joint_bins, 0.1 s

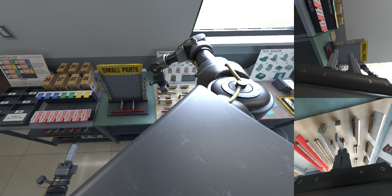R joints 75 52 -114 88 -73 -14 76, 399 -509 106, -21 -28 -94, 80 -60 0, 3. L joints -13 42 -34 113 6 8 95, 423 189 195, 77 -64 -7, -18 -32 93, 30. Torso joints 930. Base. Head -41 56. Camera 104 -47 794, 43 -37 -83, -65 -76 0

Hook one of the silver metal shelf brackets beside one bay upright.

138 130 123 150 124 123 135 1 128 128 128 128 128 128 128 69 128 128 128 128 128 128
